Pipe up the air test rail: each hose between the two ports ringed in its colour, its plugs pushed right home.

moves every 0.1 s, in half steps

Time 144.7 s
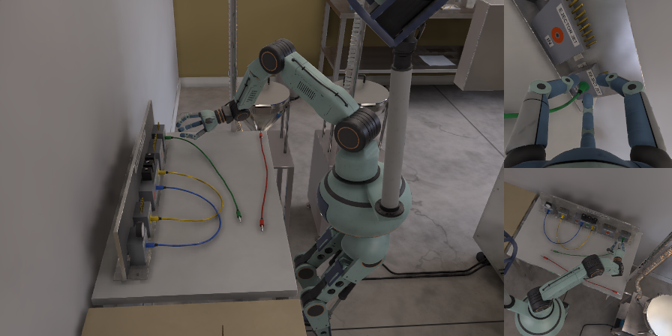C534 R430723647407525474465449578031t500477647i520511647m479512647e523636626

R555498423507464494500
R556498420507464494500
R556500420507462494500
R554502421505462495500
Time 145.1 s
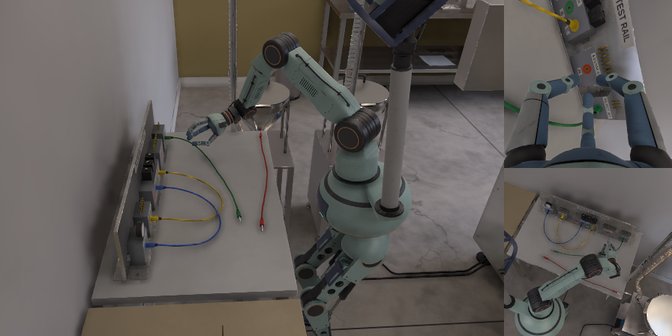C534 R444723627419531450442446561031t500477647i520511647m479512647e526630623

R554502421505462495500
R556500420507462494500
R556500420507462492500
R554500421507462492500
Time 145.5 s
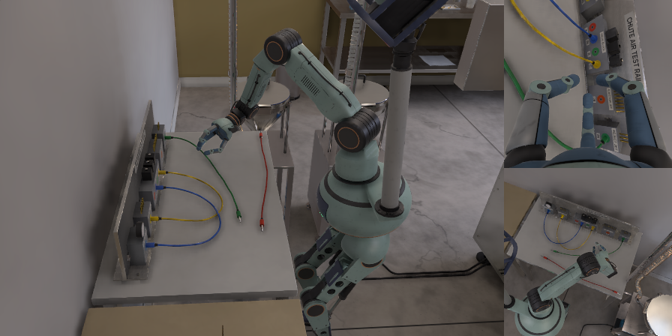C534 R457723610436537433426447541031t500477647i520511647m479512647e527625619

R556500418507462494500
R556502418507464494500
R556500418507462494500
R554500419507462494500
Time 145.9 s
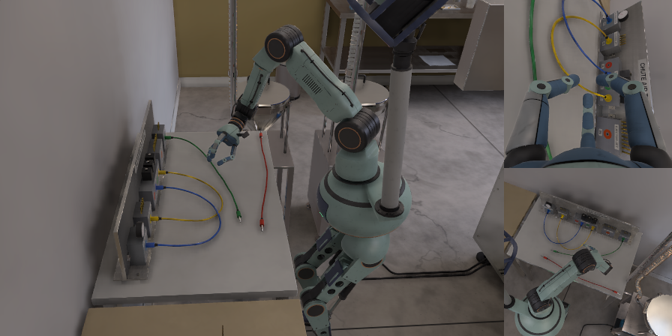C534 R468723594454543422417448520031t500477647i520511647m479512647e527621613

R554500419507462494500
R554502421505464493500
R553502423505464493500
R549508424507464494500
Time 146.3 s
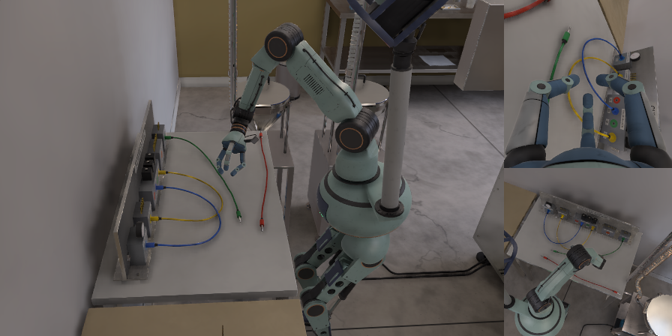C534 R480724577478548415413451495031t500477647i520511647m479512647e526617604

R541518427507464494500
R529536438507466494500
R518550449507468494500
R506550464505474495500
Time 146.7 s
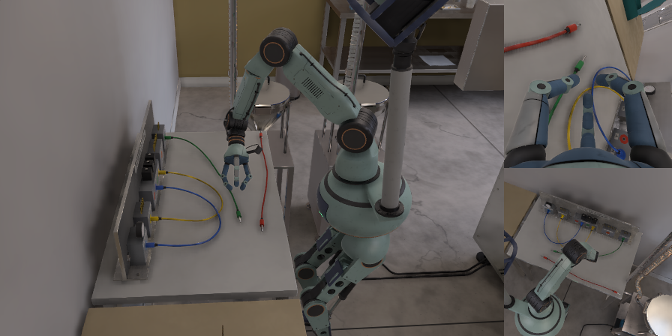C534 R489731561505553416416456467031t500477647i520511647m479512647e520620597

R501538477503482497500
R500522490
R502508498500498500500
hold
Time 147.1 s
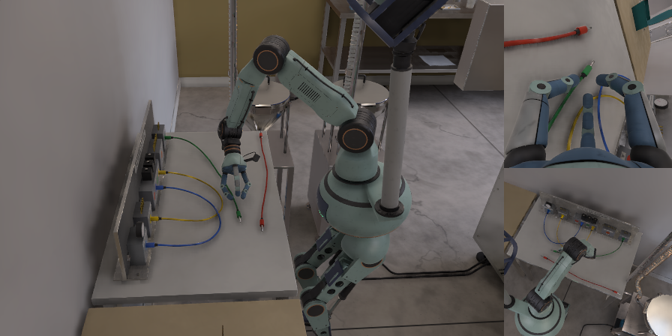C534 R490737558513554417419458460031t500477647i520511647m479512647e516624595

hold
hold
R504502481
R508504459500498500500
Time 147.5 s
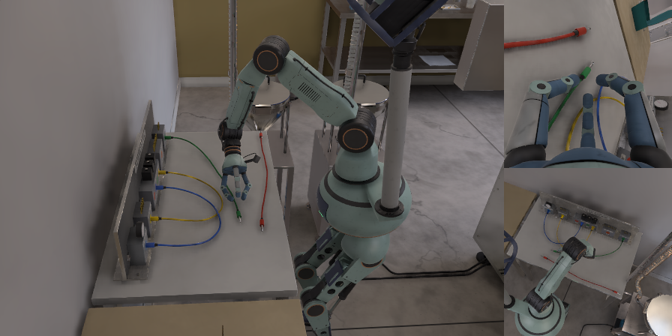C534 R490737555513554417419458459031t500477647i520511647m479512647e516624594

R510508451
R510512453
R507518468
R504524483
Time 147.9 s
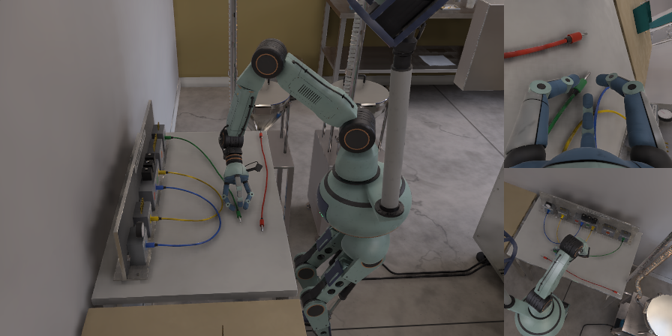C534 R492740547514554417419458459031t500477647i520511647m479512647e514625589

R501526496
R500522500
R500514500
R500506500
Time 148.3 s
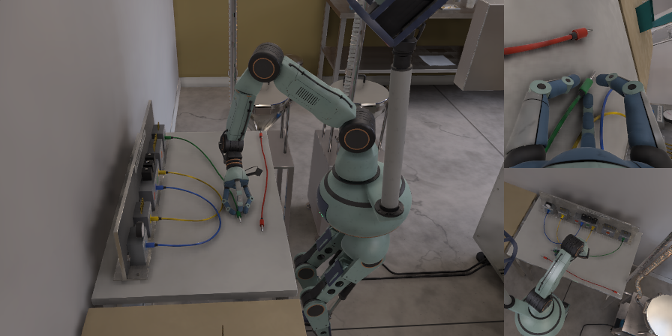C534 R492744546514554417419458459030t500478646i520511647m480512647e512628589

hold
Rm500499499
hold
hold
Rt500505500i494496500m508495501
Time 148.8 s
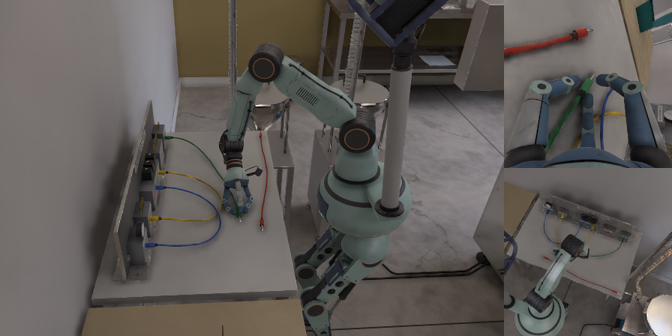C534 R492744546514554417419458459029t500478646i520511647m481511646e512629589

Rt500512501
Rm508495501
Rm509494499
Rt500507499m509493499
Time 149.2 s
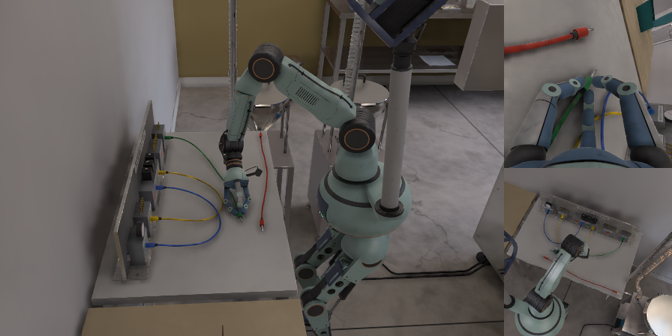C534 R492744546514554417419458459014t500486649i514508647m487509649e512629589

Rm509491498
Rm510489496
hold
Rm508489495
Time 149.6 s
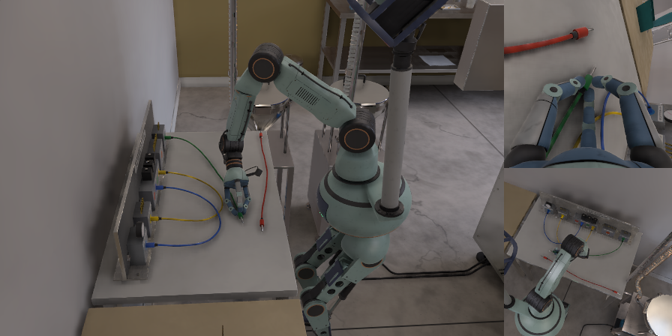C534 R492744546514554417419458459013t500486650i514507647m489509651e512629589

hold
hold
R500494500
R500486500
R500476500
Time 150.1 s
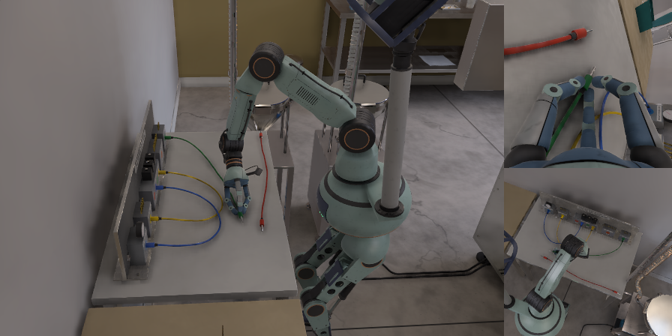C534 R492743546514554417419458459013t500486650i514507647m489508651e513628589

R500470500
R500478500
R498490500
hold
